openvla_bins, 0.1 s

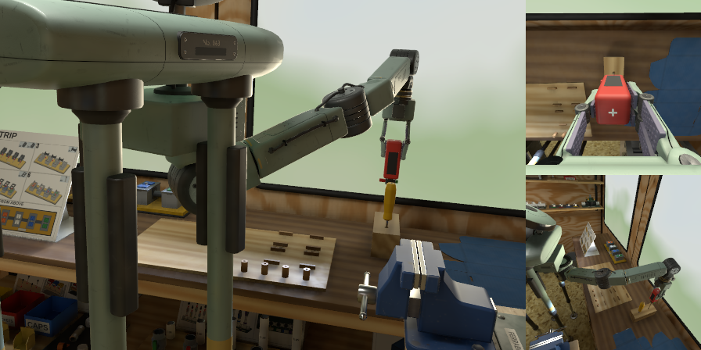R 368 -66 1414, -5 97 24, 97 10 -23, 41. Base. Camera 529, 4 -97 -24

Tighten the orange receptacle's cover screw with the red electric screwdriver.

128 128 128 128 128 128 64 128 128 128
